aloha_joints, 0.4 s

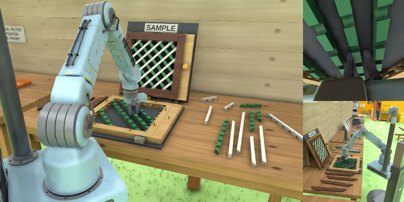R joints -54 47 -11 101 6 38 -62, 420 385 30, 0 1 -100, 100 -7 0, 23. Torso joints 516. Base. Camera -24 -606 524, 45 81 -37, 87 -49 0
[-0.948, 0.827, -0.190, 1.768, 0.107, 0.658, -1.080, 0.32, 0.516, 0.000, 0.000, 0.000]

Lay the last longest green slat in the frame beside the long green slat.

[-0.958, 0.812, -0.196, 1.775, 0.099, 0.666, -1.073, 0.32, 0.516, 0.000, 0.000, 0.000]
